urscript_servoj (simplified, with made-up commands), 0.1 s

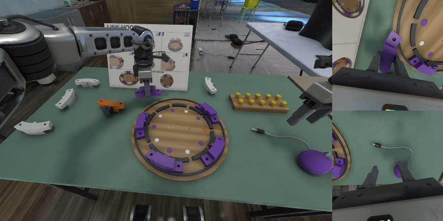R joints 103 84 -96 114 -86 96 22, 360 -390 132, 0 -1 -100, 15 -99 1, 54. L joints 96 14 -107 58 -77 81 -38, 565 98 72, 0 1 -100, -99 -16 0, 35. Torso joints 345. Base. Head 2 47. Camera 120 2 418, 68 2 -73, 3 -100 0
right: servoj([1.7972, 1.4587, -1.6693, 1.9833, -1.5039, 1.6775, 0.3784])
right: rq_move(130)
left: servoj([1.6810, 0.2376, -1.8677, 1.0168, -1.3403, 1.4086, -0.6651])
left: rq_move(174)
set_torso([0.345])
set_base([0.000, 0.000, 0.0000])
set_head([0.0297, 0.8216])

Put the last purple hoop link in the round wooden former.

left: servoj([1.6768, 0.1048, -1.8636, 0.9674, -1.3203, 1.4047, -0.5308])
left: rq_move(196)
set_base([0.000, 0.000, 0.0003])
set_head([0.0282, 0.8212])
